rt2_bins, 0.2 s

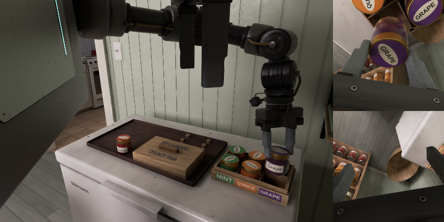R 317 -16 418, 0 0 -100, 0 100 0, 110. L 604 205 138, 1 -21 -98, 100 4 0, 55. Camera 250 -279 459, 9 93 -34, 99 -11 -4

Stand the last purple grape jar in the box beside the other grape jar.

0 128 128 128 128 128 128 0 128 128 119 128 128 128 151
